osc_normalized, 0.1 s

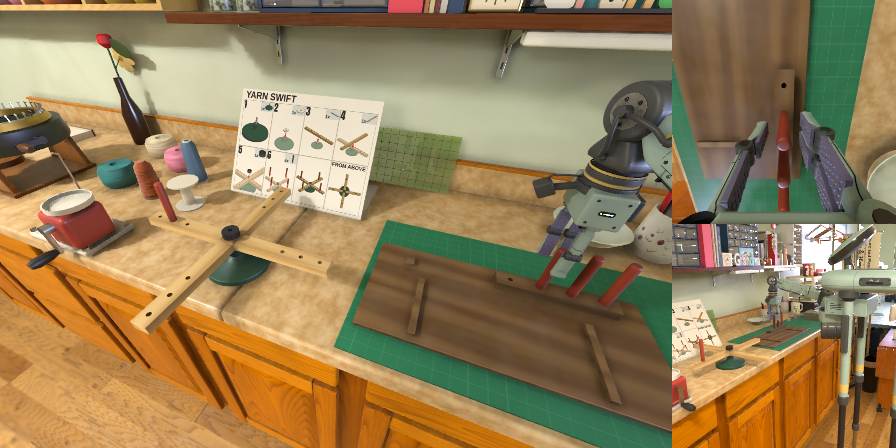R 708 -191 104, 0 0 -100, 100 1 0, 40. Base. Camera 236 33 447, 74 30 -61, 38 -93 0

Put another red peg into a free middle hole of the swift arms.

[0.000, 0.000, -0.066, 0.000, 0.000, 0.000, 0.34, 0.000, 0.000, 0.000]
